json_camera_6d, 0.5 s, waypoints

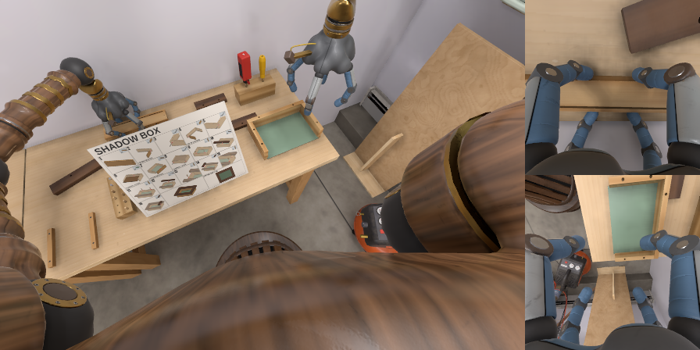R 165 -251 611, 0 42 91, 42 -82 38, 122, tips 0 -71 179, 71 0 179, 0 71 179, -71 0 179. L -609 -230 907, -2 38 92, -34 87 -36, 91, tips 0 56 179, 57 2 178, -2 -54 178, -55 -2 178. Base. Camera 747, 0 -42 -91
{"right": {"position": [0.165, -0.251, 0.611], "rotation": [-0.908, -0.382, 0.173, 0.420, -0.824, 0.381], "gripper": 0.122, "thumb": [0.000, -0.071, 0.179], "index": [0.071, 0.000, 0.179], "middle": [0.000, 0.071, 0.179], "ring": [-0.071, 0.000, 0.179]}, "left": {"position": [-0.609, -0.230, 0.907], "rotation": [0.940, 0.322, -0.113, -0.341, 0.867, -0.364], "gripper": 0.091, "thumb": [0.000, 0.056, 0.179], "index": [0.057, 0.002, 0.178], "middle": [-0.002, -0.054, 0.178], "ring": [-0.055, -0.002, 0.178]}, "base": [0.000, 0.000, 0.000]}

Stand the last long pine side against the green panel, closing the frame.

{"right": {"position": [0.158, -0.254, 0.608], "rotation": [-0.904, -0.396, 0.163, 0.427, -0.817, 0.387], "gripper": 0.109, "thumb": [0.000, -0.063, 0.179], "index": [0.063, 0.000, 0.179], "middle": [0.000, 0.063, 0.179], "ring": [-0.063, 0.000, 0.179]}, "left": {"position": [-0.608, -0.236, 0.894], "rotation": [0.945, 0.310, -0.105, -0.327, 0.873, -0.362], "gripper": 0.074, "thumb": [0.000, 0.042, 0.175], "index": [0.039, -0.004, 0.174], "middle": [0.003, -0.038, 0.174], "ring": [-0.037, 0.006, 0.173]}, "base": [0.000, -0.001, 0.000]}
